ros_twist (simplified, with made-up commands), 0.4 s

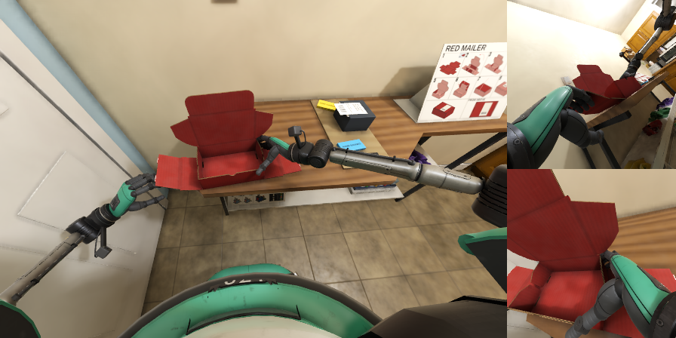R 489 -52 872, -6 82 -57, 100 2 -9, 96, tips 24 -33 111, 21 125 111, 4 125 113, -13 121 113, -29 116 93. L 409 267 828, 48 -75 -44, -24 37 -90, 52, tips 15 -13 124, 21 -80 126, 4 -80 126, -13 -80 122, -27 -82 109. Base. Head -6 49. Camera 112 -7 1327, 58 -6 -81, -10 -100 1

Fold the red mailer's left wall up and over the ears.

right_twist: {linear: {x: 0.000, y: 0.000, z: 0.000}, angular: {x: 0.00, y: 0.00, z: 0.00}}
right_gripper: {position: 0.096}
right_thumb: {thumb_x: 0.000, thumb_y: 0.000, thumb_z: 0.000}
right_index: {index_x: 0.000, index_y: 0.000, index_z: 0.000}
right_middle: {middle_x: 0.000, middle_y: 0.000, middle_z: 0.000}
right_ring: {ring_x: 0.000, ring_y: 0.000, ring_z: 0.000}
right_little: {little_x: 0.000, little_y: 0.000, little_z: 0.000}
left_twist: {linear: {x: 0.022, y: -0.043, z: 0.075}, angular: {x: -0.05, y: -0.02, z: -0.11}}
left_gripper: {position: 0.053}
left_thumb: {thumb_x: 0.000, thumb_y: 0.000, thumb_z: 0.000}
left_index: {index_x: 0.000, index_y: 0.000, index_z: 0.000}
left_middle: {middle_x: 0.000, middle_y: -0.002, middle_z: -0.001}
left_ring: {ring_x: 0.000, ring_y: 0.000, ring_z: 0.000}
left_little: {little_x: 0.000, little_y: 0.000, little_z: 0.000}
cmd_vel: {linear: {x: 0.000, y: 0.000}, angular: {z: 0.000}}
head: {pan: 0.00, tilt: 0.00}
